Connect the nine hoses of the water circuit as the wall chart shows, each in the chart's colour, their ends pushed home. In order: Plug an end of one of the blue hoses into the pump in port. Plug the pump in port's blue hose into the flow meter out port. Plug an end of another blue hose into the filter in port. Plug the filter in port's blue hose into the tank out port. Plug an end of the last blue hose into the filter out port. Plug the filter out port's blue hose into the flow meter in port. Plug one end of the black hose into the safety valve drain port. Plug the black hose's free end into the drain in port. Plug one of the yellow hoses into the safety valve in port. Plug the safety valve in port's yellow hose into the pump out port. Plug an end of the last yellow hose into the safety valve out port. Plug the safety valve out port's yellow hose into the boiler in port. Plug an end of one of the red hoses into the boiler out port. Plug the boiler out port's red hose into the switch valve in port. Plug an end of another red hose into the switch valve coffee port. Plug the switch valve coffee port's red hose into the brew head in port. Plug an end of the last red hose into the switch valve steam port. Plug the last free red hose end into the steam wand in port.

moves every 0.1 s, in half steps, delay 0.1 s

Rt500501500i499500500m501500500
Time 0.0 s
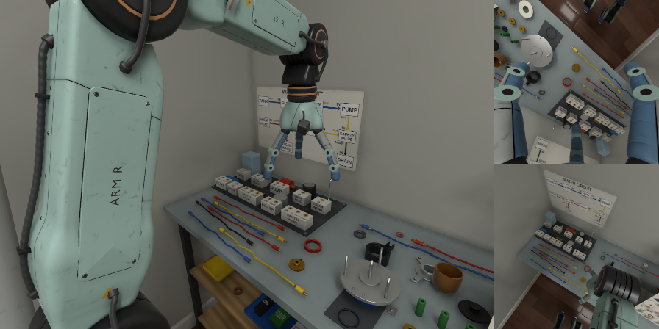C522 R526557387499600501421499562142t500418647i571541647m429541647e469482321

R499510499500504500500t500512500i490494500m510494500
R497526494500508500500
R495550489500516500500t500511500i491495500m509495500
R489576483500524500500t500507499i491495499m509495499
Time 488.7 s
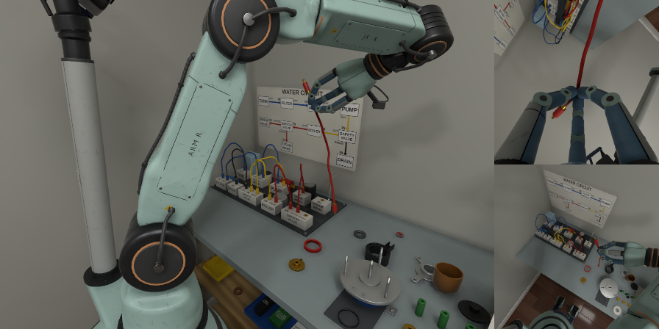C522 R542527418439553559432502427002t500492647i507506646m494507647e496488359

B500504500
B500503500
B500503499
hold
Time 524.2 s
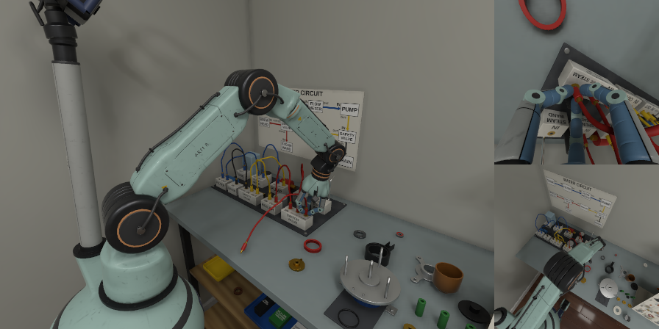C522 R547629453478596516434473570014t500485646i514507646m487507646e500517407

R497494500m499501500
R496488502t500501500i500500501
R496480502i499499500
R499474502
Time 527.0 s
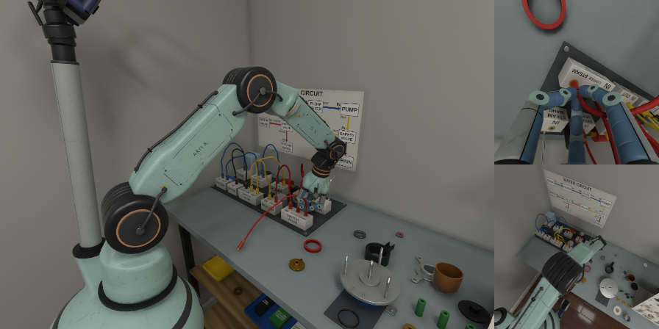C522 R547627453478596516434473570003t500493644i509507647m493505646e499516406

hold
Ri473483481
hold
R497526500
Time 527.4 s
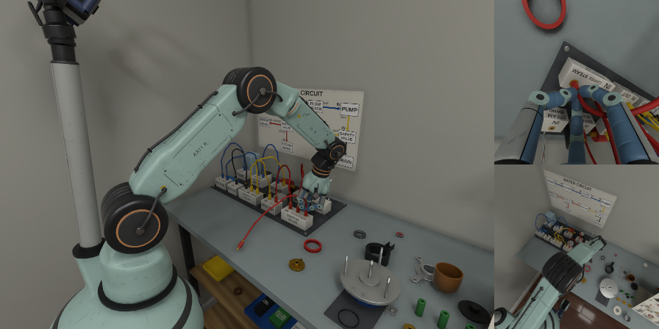C522 R547627453478596516434473570002t500493644i510507647m493505646e499516407

R497532500
R497534500
hold
R496524502
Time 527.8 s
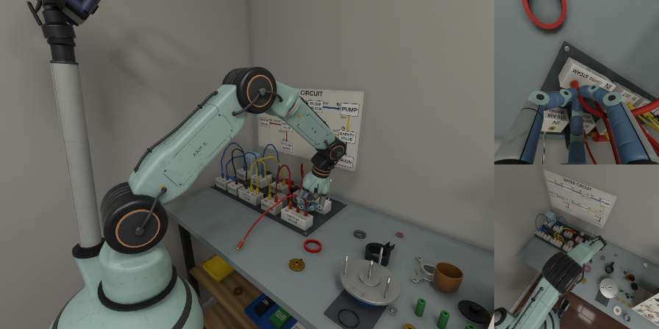C522 R547627453479596517434473570002t500494643i510507647m493505646e499516407

R496506502
R497494500t500512494i475484483m521487485
R497496500t500503498i486491491m510493492
R498498499t500492502i501500498m496502499
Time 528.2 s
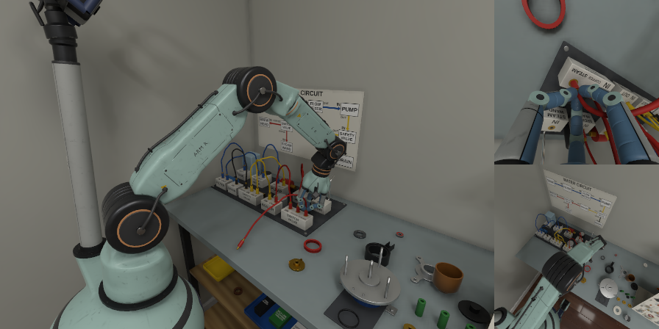C522 R547626453478596516434473570002t500493644i510506647m493504646e499515406

R498500499t500488502i507504499m490506500
Rt500487503i508505499m488508501
Ri508505500m490507502
Rt500497500i504502500m496503501
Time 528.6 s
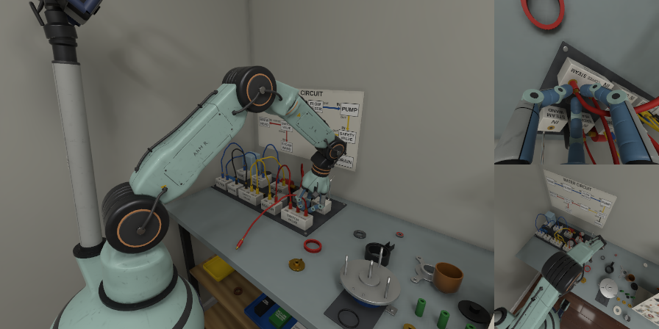C522 R547626453478596516434473570017t500482646i514508646m486507645e499515406

Ri501500501
R503490500t500501500
R506468495m501499500
R510450490i499500500
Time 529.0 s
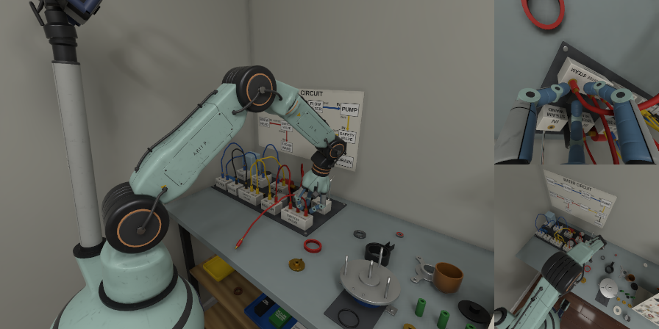C522 R547625453478596516434473570026t500479646i518510647m482510646e499515406

R513444490
R510456493
R505478496
hold
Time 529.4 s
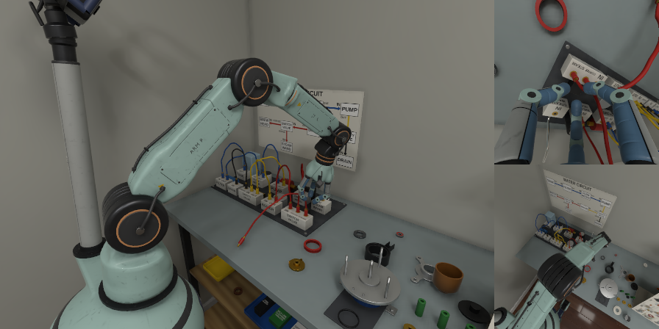C522 R549614451478596516434473570024t500480647i518510647m483510646e497511403

hold
hold
hold
R490502487496510502500
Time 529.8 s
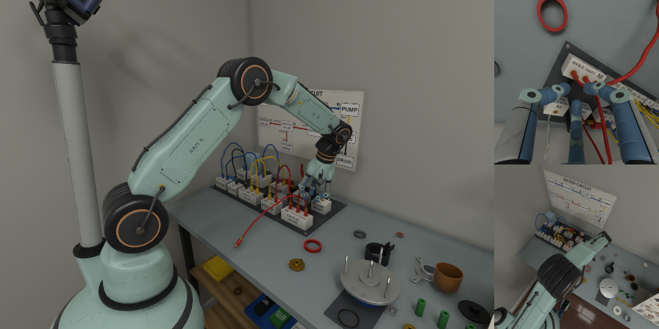C522 R549614451478596516434473570024t500480647i517510647m483510646e496511403

R476502472491524506500
R457500455484542508500
R442500441478558509500
R428500436473568509500
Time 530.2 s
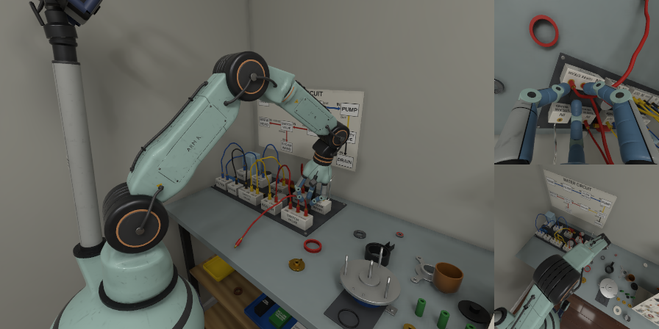C522 R544614445477596514448476582024t500480647i517510647m483510646e494507401

R424500438471572508500
R422502441472572507500
R417504447472570507500
R406512461471570505500
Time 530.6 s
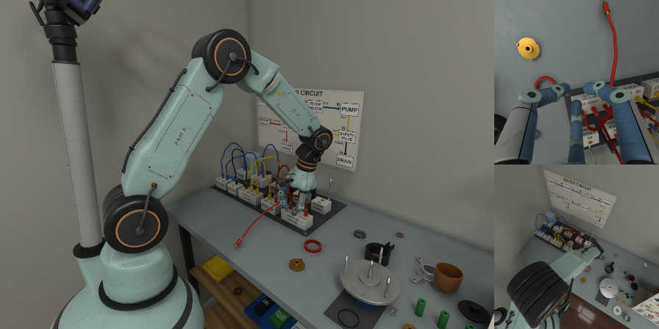C522 R528614432477597507498492600024t500480647i517510647m483510646e484497396

R399520478469566504500
R391528495468562503500
R388532505467558500500
R387536507468554499500
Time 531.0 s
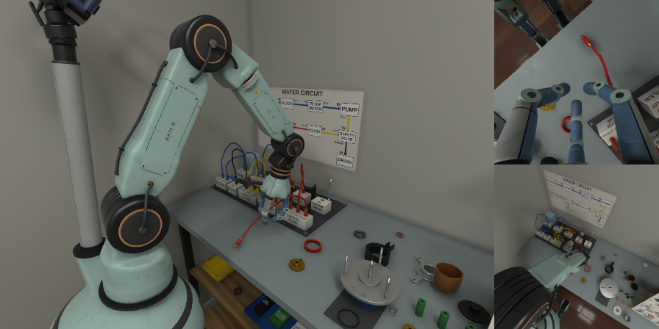C522 R506618426475597497546515587024t500480647i517510647m483510646e474491395

R390540507471550495500
R418548506476538495500
R447558507484528495500
R485562514491516498500
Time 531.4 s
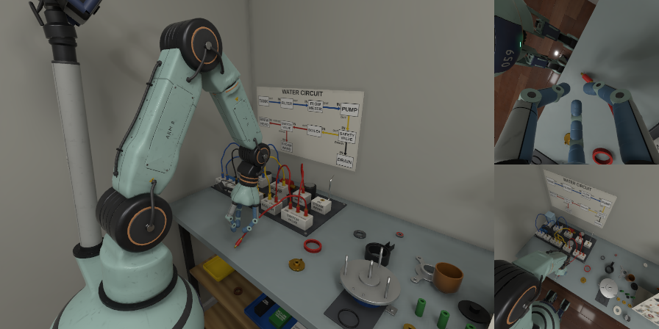C522 R484627427475596485574529561024t500480647i517510647m483510646e470492402

R512554517
R520538513
R516520509
hold
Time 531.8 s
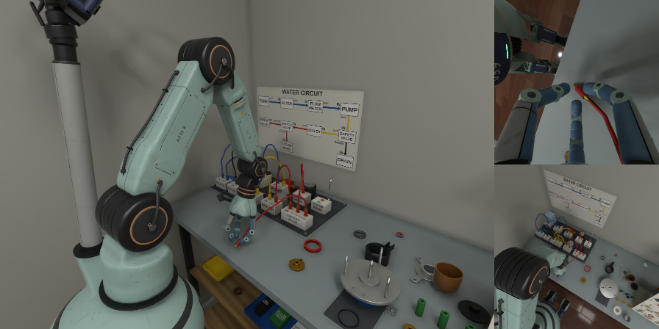C522 R484638430475595482578531554024t500480647i517510647m483510646e476500411

hold
hold
R503506502496496505500
R505512504492490511500
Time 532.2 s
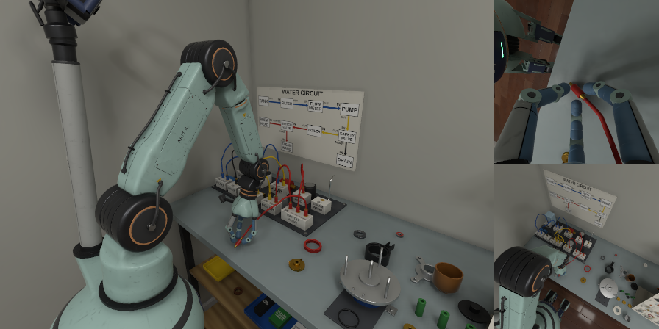C522 R485639430475595483578531554024t500480647i517510647m483510646e477501411

R505514504491488516500
R505514504492488514500
R503508502496492509500
hold
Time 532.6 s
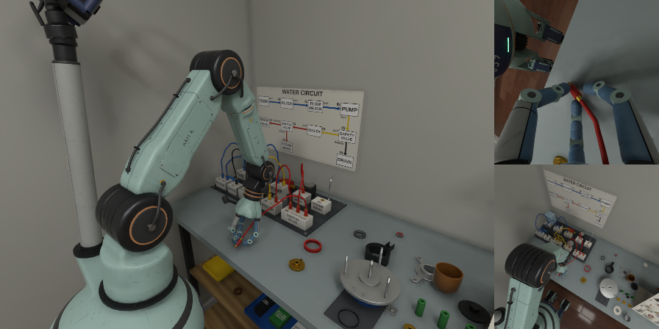C522 R485642431467591475570541558024t500480647i517510647m483510646e481506416

hold
Rt500505500i495497500m504498500
hold
Rt500505500i495497500m504498500
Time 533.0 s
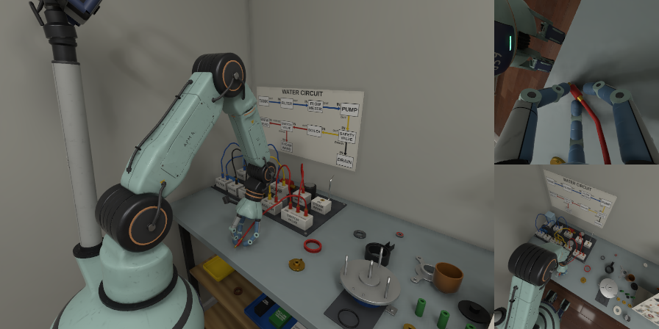C522 R485642431466590474569543559023t500481647i517510647m483509646e481507417

Rt500505500i495497500m504498500
Rt500505500i495497500m504498500
Rt500501500i498499499m501500500
R500502500t500508496i489493493m510494494
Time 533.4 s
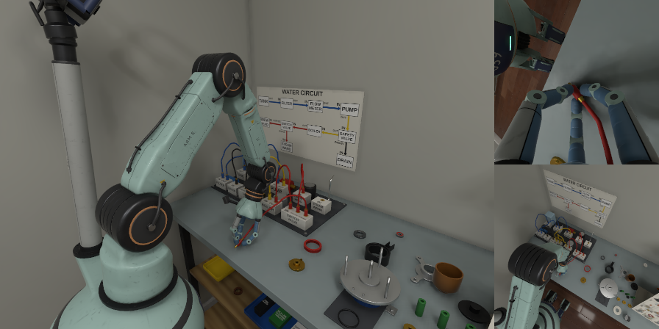C522 R485642431466590474569543559013t500486647i512507648m487508647e481507417

Rt500516490i479488485m520488486
Rt500521486i473485479m526485480
Rt500520488i474486481m525486482
hold
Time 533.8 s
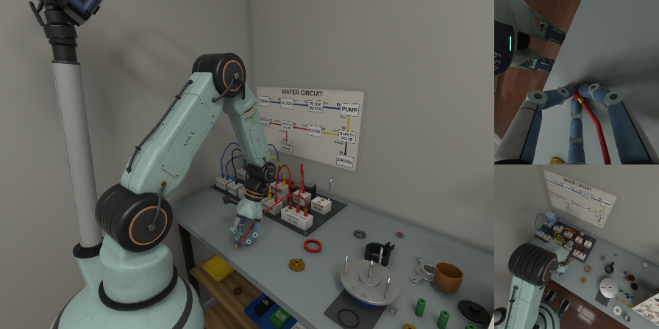C522 R485642431466590474569543559009t500488646i511506646m488506645e481507417

hold
hold
R506490502
R512476504
R523458503506502502500t500515491i478488484m522489485
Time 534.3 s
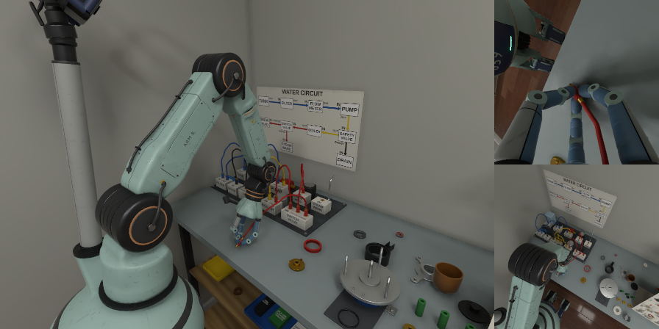C522 R486641431466590474569543559008t500490645i510506646m488506645e481507416

R532448497514504505500t500511494i482490488m518492489
R541452483528506509500
R546462472543508513500
R549466465554508506500t500512493i480490487m520491488
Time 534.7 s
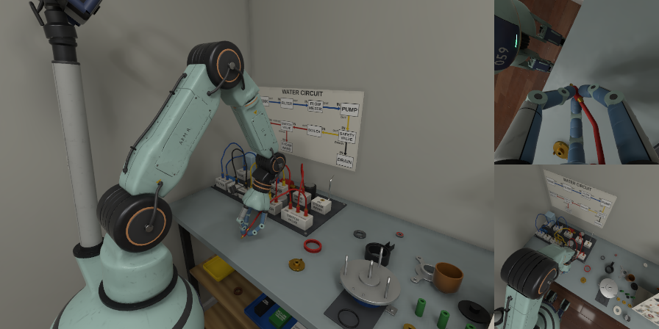C522 R492632431462591485569538562008t500489645i511506646m488506645e481501407

R546472462555508494500t500514492i479489486m521491487
R545472461552506484500
R545474461548504476500
R546474462543500467500
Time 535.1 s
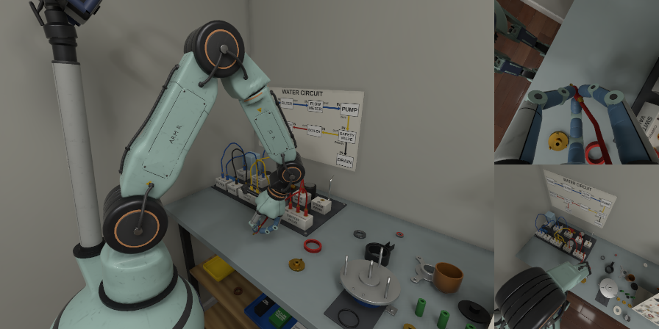C522 R503625424465591524573510567008t500489645i511506646m489506645e481494391

R545474464534498458500
R545474467526496452500
R545474467519494449500t500513493i478490486
R547472465510490444500
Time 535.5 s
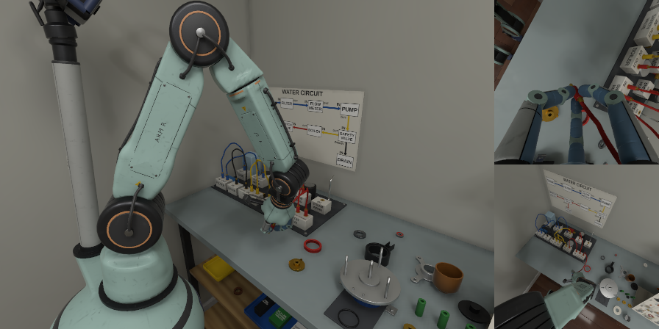C522 R514619416492587548570470565008t500489645i511506646m489506645e476488381

R547474468502488444500
R552478484499486454500t500514492i477489485m522490486
R561482506497482465500t500515491i476489483m523490484
R573490536499476479500t500516491i474488482m524489484
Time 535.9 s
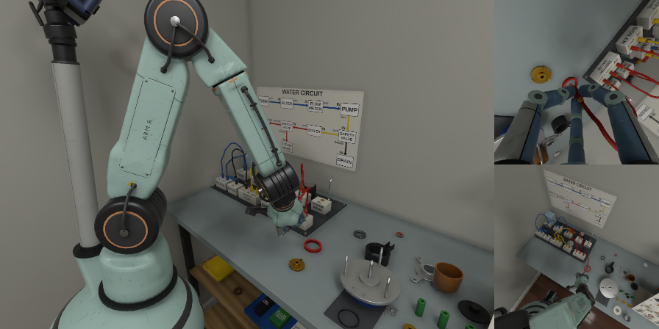C522 R526613410520583553547445569008t500489645i511506646m489506645e470485377

R582496560503472490500
R588498572502472497500t500517490i473488481m525488482
R590498576501472498500
R588500579500472500500
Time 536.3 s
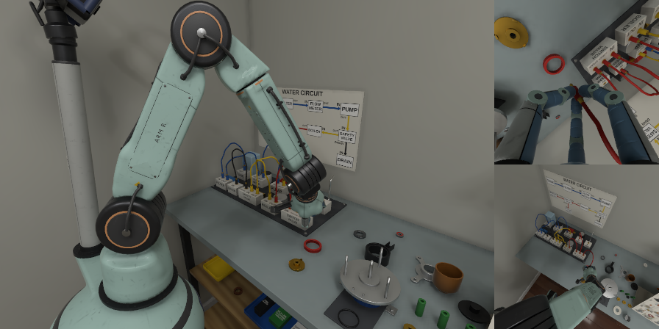C522 R543612421518581556527441576008t500490645i510506646m489506645e480490381

R584502578498474499500
R574502574498474499500
R564504568501474498500
R555506567503474500500
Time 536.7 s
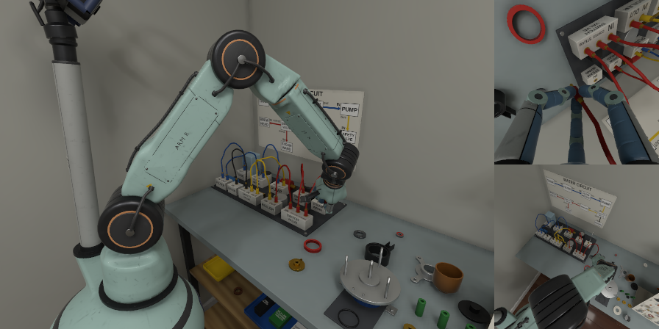C522 R560612437506581558511442581008t500490645i510506646m489506645e494501387

R549508565502474501500
R544510564500472500500t500516491m526489482
R543510563501472498500
R537510561500474497500
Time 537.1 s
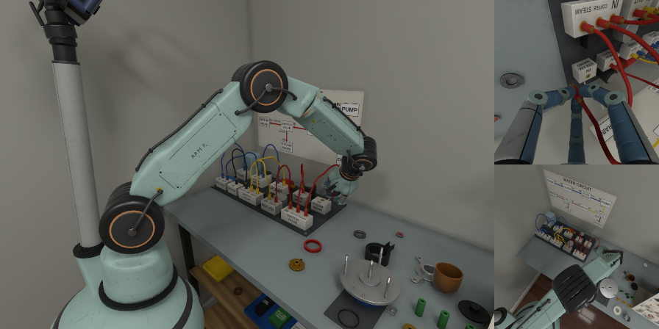C522 R571614452493581558494442581008t500490645i510506646m489506645e505515393

R528512559501476496500
R509514554501478496500
R494516548500478497500
R482516547500480500500
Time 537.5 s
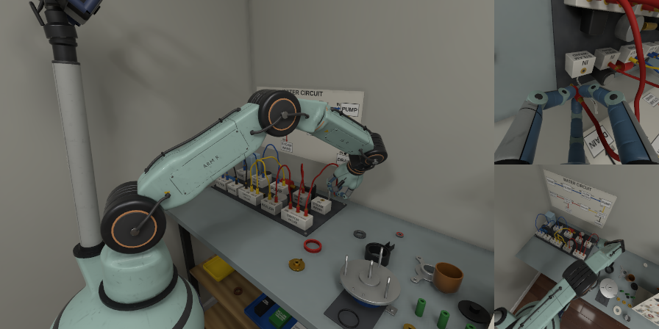C522 R576617464483582555478442579008t500490645i510506646m489507645e512529400

R479518544502480501500
R477518543503482500500
R479518537501484498500
R481512528501486498500i472488480
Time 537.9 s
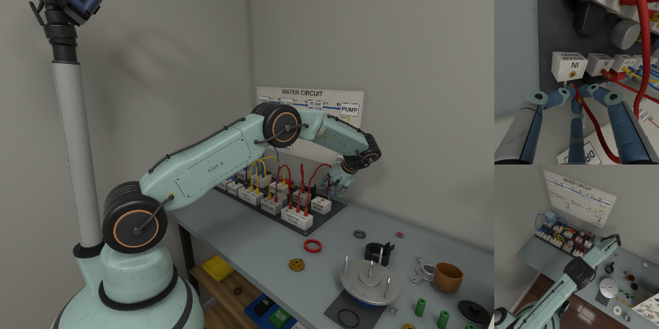C522 R571620474475581553466442574008t500490645i510506646m489507645e513537406

R488508519500490500500
R496504509
hold
hold
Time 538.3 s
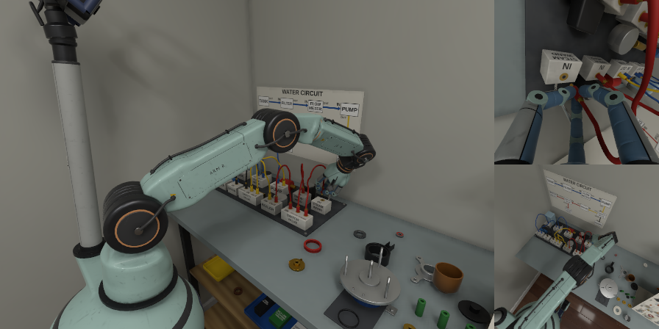C522 R568623478472582550460442571008t500490645i510506646m489507645e513541409

hold
R500510497498498496500t500516490i470487478m528488480
R501520496495496494500t500517490m529488479
R502520497495496494500i470487477
R502514497495496494500
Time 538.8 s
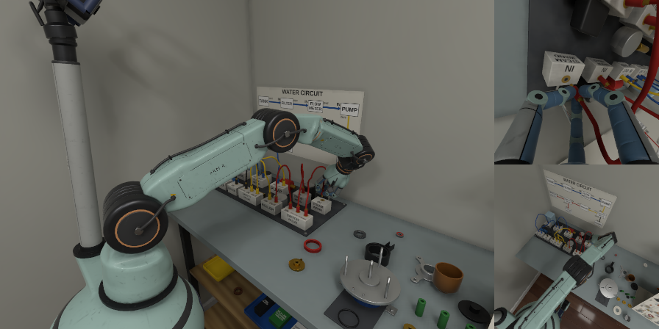C522 R568625478473583549458444572007t500490645i510506646m489507645e513541409

R501506498
R500502500
hold
hold
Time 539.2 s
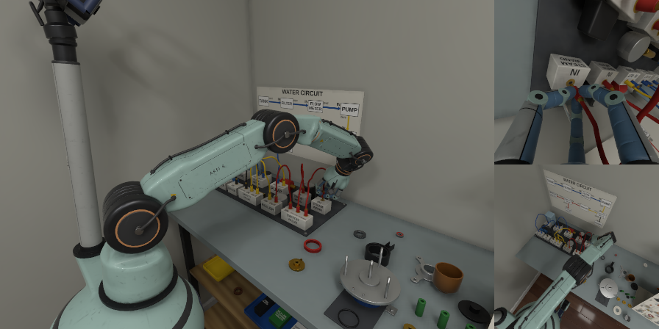C522 R569627477474585546455447572007t500490645i510506646m489507645e513542410

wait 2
R499504502499500502500
R499506504
R501508506t500516491
R499508504
R500508503
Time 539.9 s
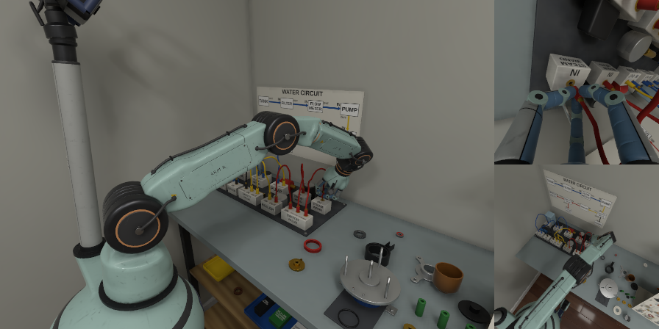C522 R569628478474585546456447572007t500490645i510506646m489507645e514543410

R500510503
R500512503
R499512502
R499512502
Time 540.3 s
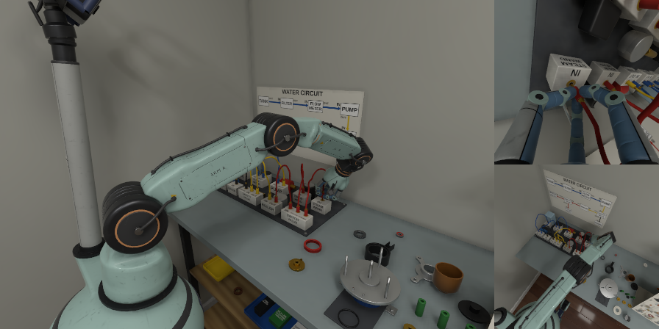C522 R569628478474585546455447572007t500491645i510507646m489508645e514544410

hold
hold
R500502503
R499494502t500514492i470487477
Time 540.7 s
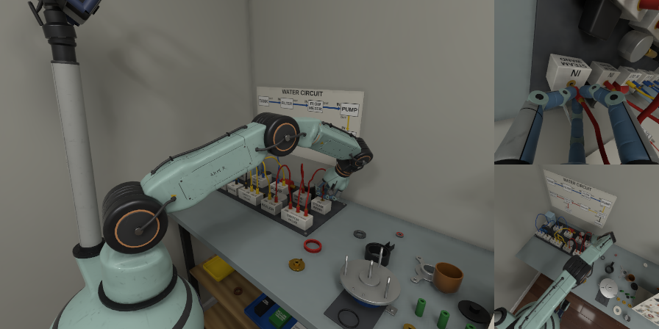C522 R569628478474585546456447572007t500491645i510507646m489508645e514544410

R500494500
R500496497
R500504497
R501508498
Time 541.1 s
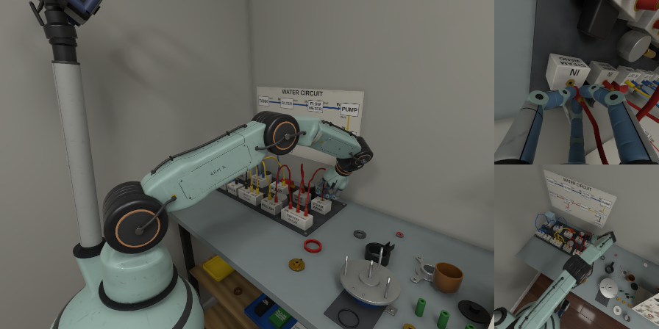C522 R569627478474585546455447572007t500491645i510507646m489507645e513543410

R500510500
R500508500
hold
R499506502
